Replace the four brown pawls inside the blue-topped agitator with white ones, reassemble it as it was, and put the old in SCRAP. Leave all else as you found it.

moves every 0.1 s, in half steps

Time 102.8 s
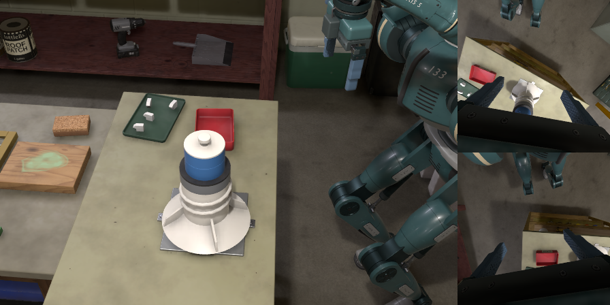C543 R571666562499600500523501403110e597635627 L558651474500600501523501403110e623632471

hold
R500496500 L500496500
R500486500e500486500 L500486500e500486500
R500470500e500468500 L500470500e501468498
R500456500e500456500 L500456500e500456500
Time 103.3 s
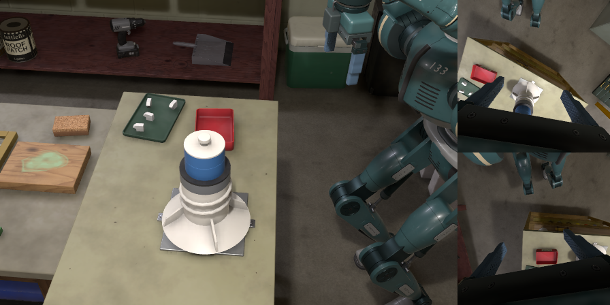C543 R571662562499600500523501403110e597632627 L558647474500600501523501403110e623630471

R500448500e500454497 L500446500e496454512
R500448500e500454497 L500448500e496454515
R500452500e500456497 L500452500e500454510
R500456500e500456500 L500456500e502456501
R500458500e500456500 L500458500e501456498
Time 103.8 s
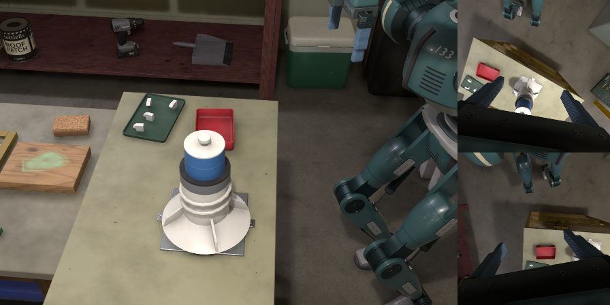C543 R571649562499600500523501403110e597620627 L558634474500600501523501403110e623618473

R500458500e500456500 L500458500e500456500
R500456500e500456500 L500456500e500456500
R500456500e500456500 L500456500e500456500
R500458500e500456500 L500458500e500456497
R500464500e499458502 L500464500e500462487
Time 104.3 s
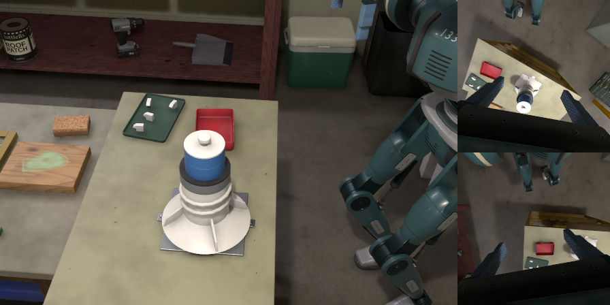C543 R571638562499600500523501403110e597608627 L558622474500600501523501403110e623606473

R500474500e499462504 L500472500e505462484
R500486500 Le505476491
hold
hold
hold
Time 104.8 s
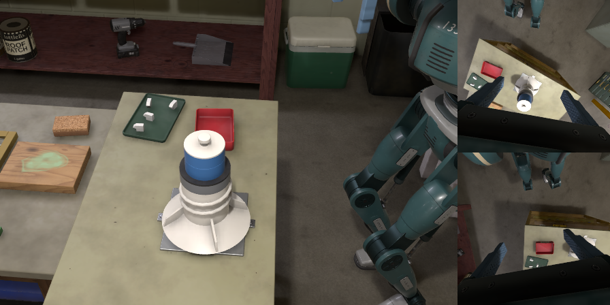C543 R571635562499600500523501403110e597604627 L558620474500600501523501403110e623601471

hold
hold
B505503504
B514509512
B526517522
B536524530
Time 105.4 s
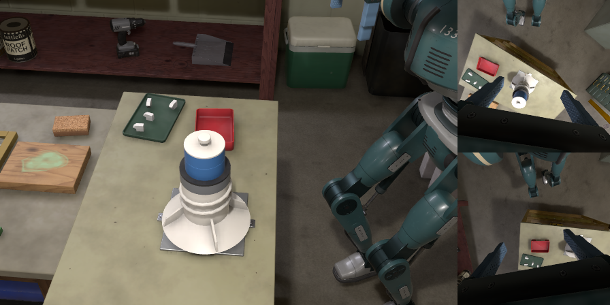C543 R565635552499600500527500404110e591603621 L556620464500600500527500404110e622601465

B544529537
B550533543
B554536546
B554537546
B553536546
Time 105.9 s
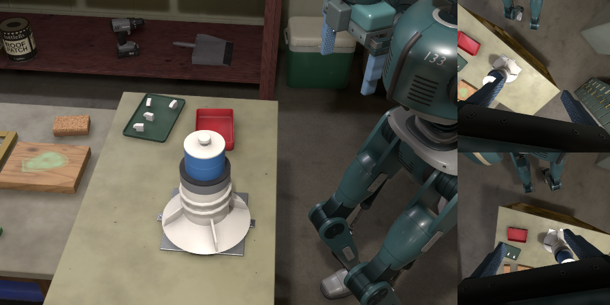C543 R544635512499600500542500409110e560603586 L549620424500600501542501409110e614601437

B549533543
B542528536
B535523529
B525516521
B513509512
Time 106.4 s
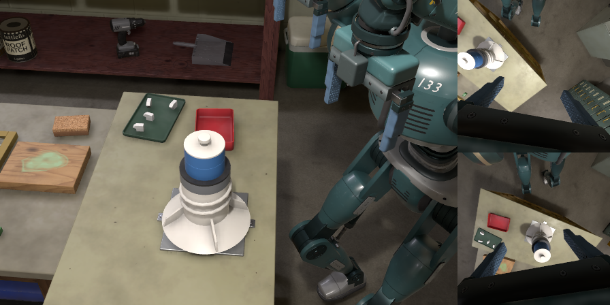C543 R534635483499600501552501414110e540603555 L548620395500600501552501414110e612601414

hold
hold
hold
hold
L498502496
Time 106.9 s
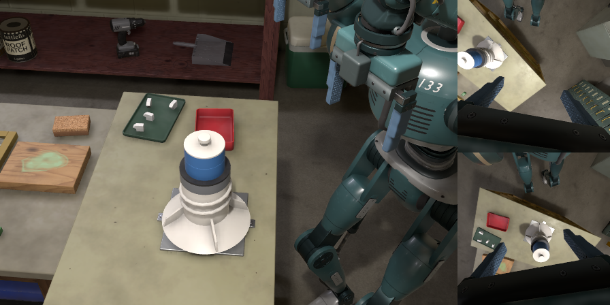C543 R534635483499600500552501414110e539603554 L549620395500600501552501415110e612601413

hold
hold
R485514493
R466530482500502500500
R443552469
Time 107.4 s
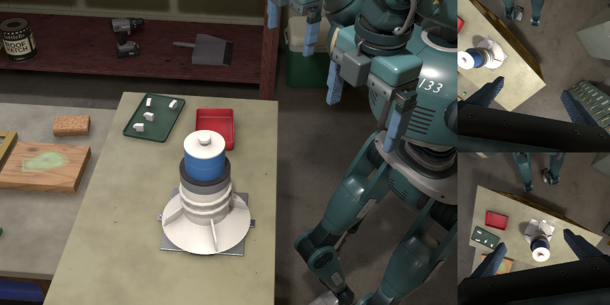C543 R530639480499600500551501414110e537605552 L549620395500600501552501415110e612601413

R427566461500504500500e466520469
R416576455e462524461
R408582452498504499500e459530455
R407582451498504499500e458536450
R405580449500504500500e460540444
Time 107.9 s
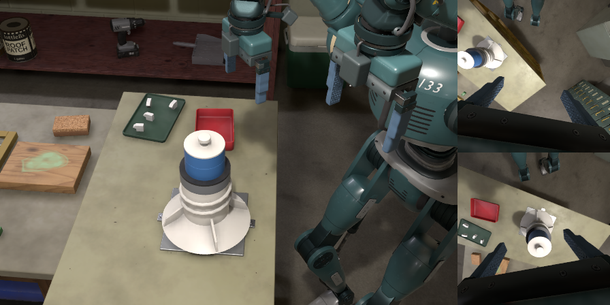C543 R507660468501600500549500413110e527612541 L549620395500600501552501415110e612601413

R408572449e464542439
R414562454499502502500e470542441
R433546463e479534451
R453528476
R477512487
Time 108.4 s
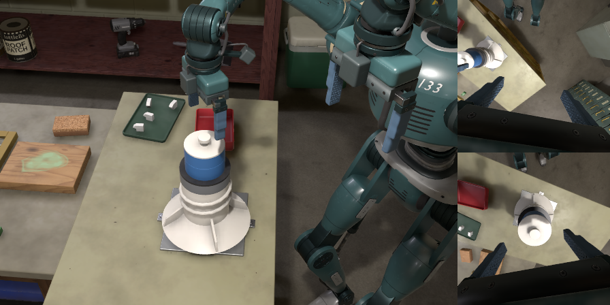C543 R489672459500600500547500412110e520621527 L549620395500600501552501415110e612601413

hold
hold
R500498500
R498502499
R498516499
R498536499
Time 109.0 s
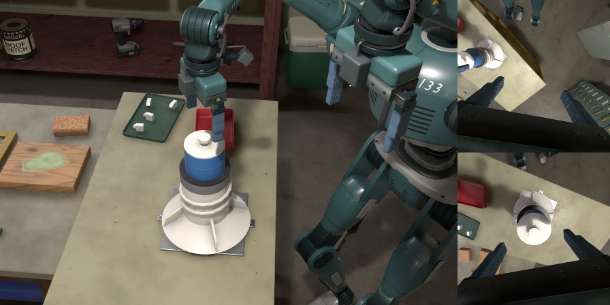C543 R489673458500600500548500412110e519622527 L549620395500600501552501415110e612601413

R496566499
R496588499
R497590500e483526502
R500576500
R500556500
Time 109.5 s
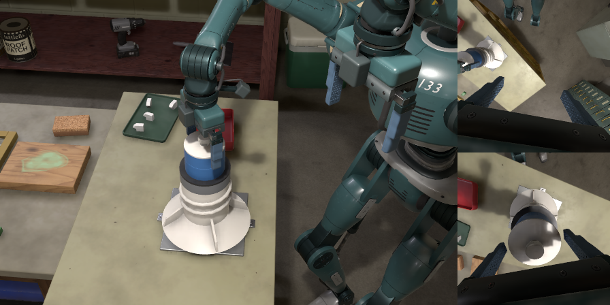C543 R488693458500600500548500412110e515628527 L549620395500600501552501415110e612601413

R500540500
R500518500
R502506501
R500500500
hold
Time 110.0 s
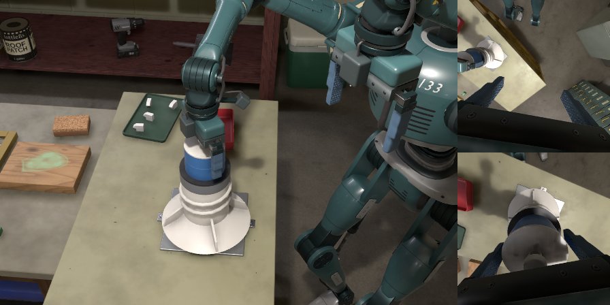C543 R488698458500600500548500412110e514631527 L549620395500600501552501415110e612601413

R500500500500500500460
R500500500500500500460
R500500500500500500460
R500498500500500500460
R500500500500500500460
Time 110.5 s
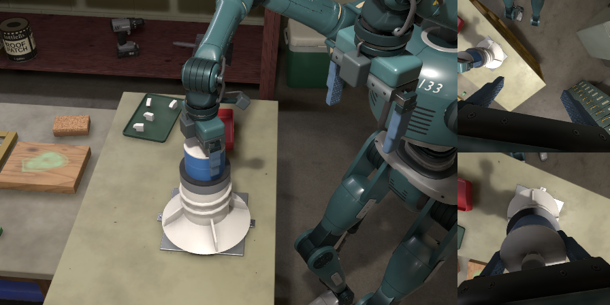C543 R489698458500600500548500412087e514631527 L549620395500600501552501415110e612601413

R499500502500500500490
R499498502500500500490
R499490502500500500490
R498482503
R498472503
R499462502
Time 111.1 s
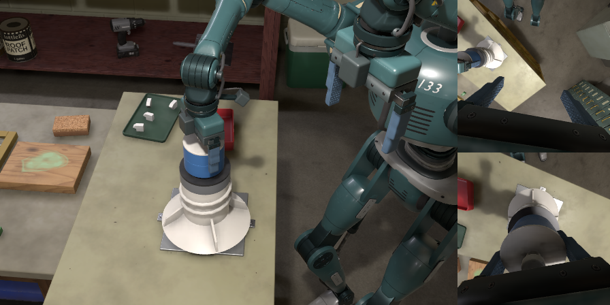C543 R488695458500600500548500412087e514630528 L549620395500600501552501415110e612601413

R502470501
R501474498
R500458500
R500438500e515476497
R496414505e521468496
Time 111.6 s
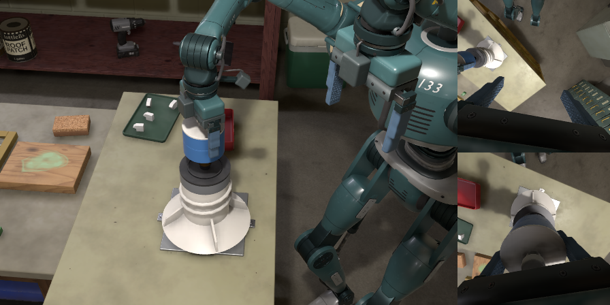C543 R488683458500600500548500412086e516627527 L549620395500600501552501415110e612601413

R486402512500508500500e521470496
R460432532500534500500e511484506
R432476551500564500500
R426522557501582498500e482522524
R435550551501586498500e473534525
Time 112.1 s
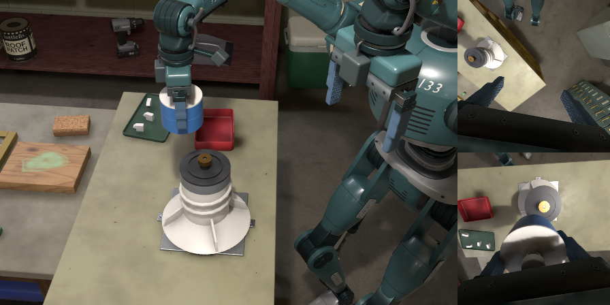C543 R475675469501600500502500400086e517624530 L549620395500600501552501415110e612601413

R439572546502590501500e468546528
R438582548502592501500e468552528
R436588550500594500500e470554525
R434594553500598500500e473558522
R436594550500598500500e475560516
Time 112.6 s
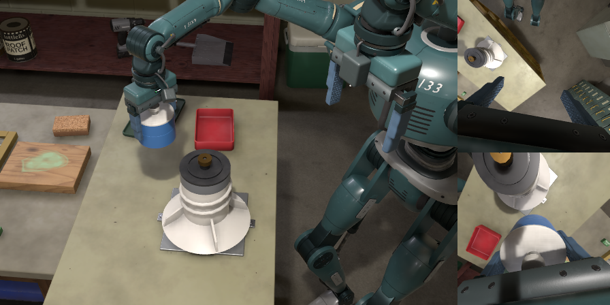C543 R459698481500600500426500432086e509638536 L549620395500600501552501415110e612601413

R439594546500594500500e481554505
R447600540500586500500e482560501
R457604533502572501500e483568499
R470608522502544501500e486564495
R482602514e492554491
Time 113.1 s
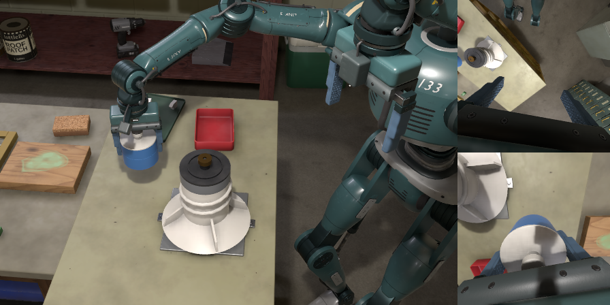C543 R447725490500600500401500486086e505654536 L549620395500600501552501415110e612601413

R494578505
R499552502
R500524500
R500508500
hold
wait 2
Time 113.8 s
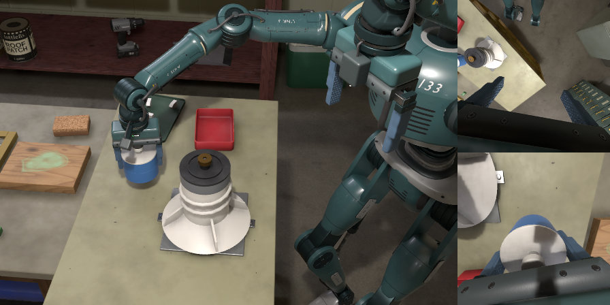C543 R447734491500600500401500485086e504661535 L549620395500600501552501415110e612601413

R501514498
R501530498
R500542500
R499542502
R500534500
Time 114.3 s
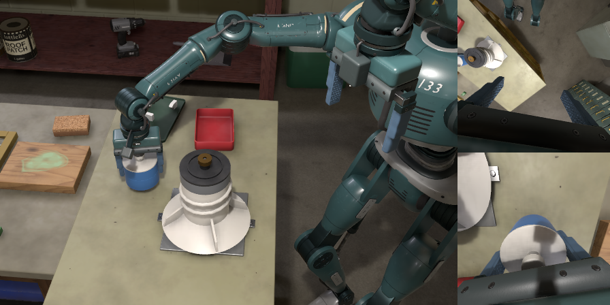C543 R447742490500600500401500485086e504665534 L549620395500600501552501415110e612601413

R500524500
R500512500
R500504500
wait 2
R502500501
R502500501500500497523
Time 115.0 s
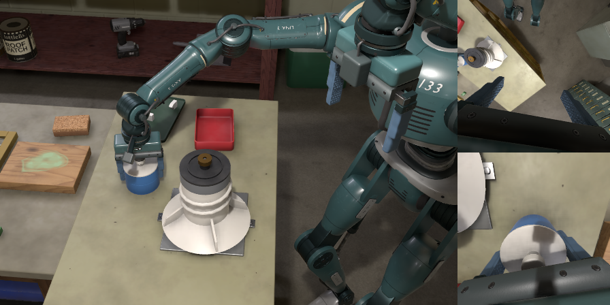C543 R447745490499600500401499485086e504667533 L549620395500600501552501415110e612601413

hold
R500500500
hold
hold
hold
R500496500
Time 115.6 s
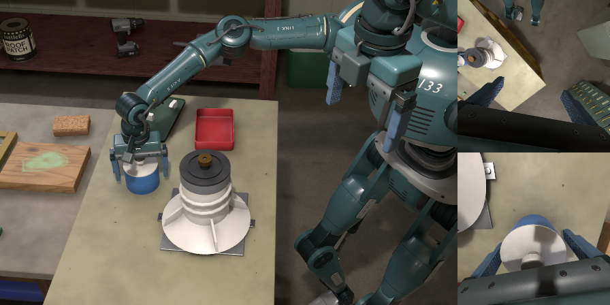C543 R447745490500600500401500485109e504667533 L549620395500600501552501415110e612601413

R500480500
R500456500
R500422500
R503398500500506500460
R513398490500530500460
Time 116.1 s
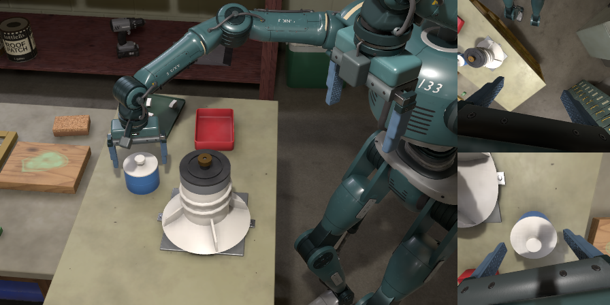C543 R447730490500600500401500487108e504659536 L549620395500600501552501415110e612601413

R523418483500558500460e508442509
R531434476501580498460
R536444473501592498460
R539448469501598498461e508470503
R539446469501600498500
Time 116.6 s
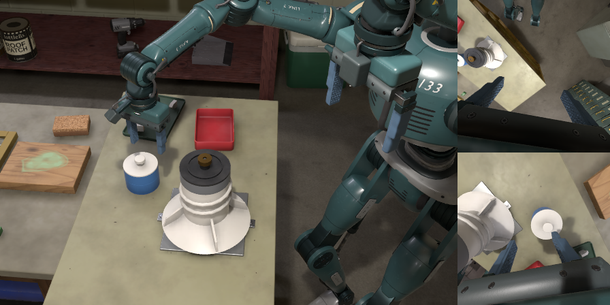C543 R455712484500600500416500554063e506647537 L549620395500600501552501415110e612601413

R538448471501598498500
R539450469500598500500
R539454469500600500500
R539458469500600497500e509476495
R538464471500598497500
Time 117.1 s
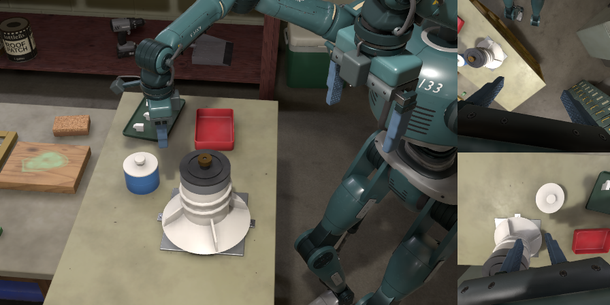C543 R465700476500600500489500599042e509638536 L549620395500600501552501415110e612601413

R539468469501600498500
R548470464501600498500
R556472457501600498500
R560482455501600498500e513478480
R557492456500598500500e512484479
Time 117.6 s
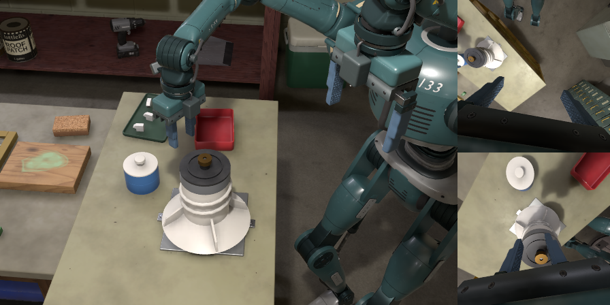C543 R478692467500600500571500571042e513631532 L549620395500600501552501415110e612601413

R552498459500592500500
R545500464501582498500
R532502474501558498500
R521506483500536500500
R509506495500516500500
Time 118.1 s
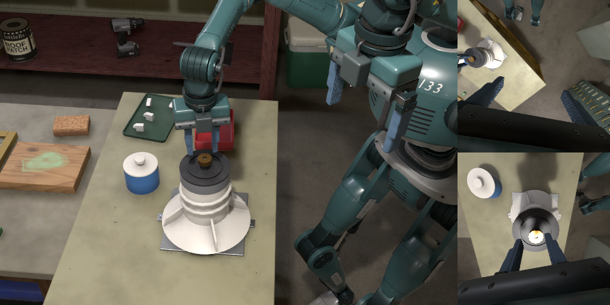C543 R488693459500600500599500517042e516627527 L549620395500600501552501415110e612601413

hold
R500500500
hold
R500500500498502499500
R500502500500512500500
R500504500500522500500
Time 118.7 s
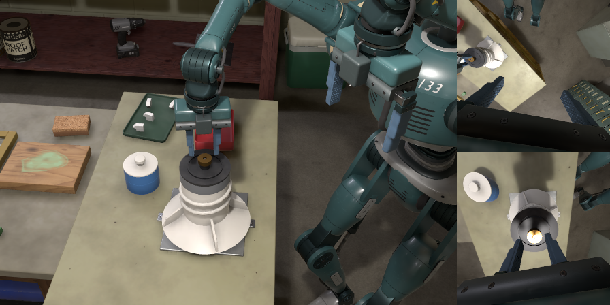C543 R489693458500600500600500509042e516627527 L549620395500600501552501415110e612601413

R501514498500530500500
R501524498500534500500
R500530500500522500500
R500530500
R500520500
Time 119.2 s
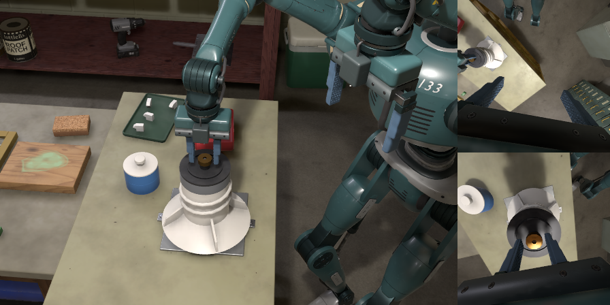C543 R489700458500600500600500491042e516628526 L549620395500600501552501415110e612601413

hold
hold
R500500500500500500460
R499500502500500500460
R500500500500500500462
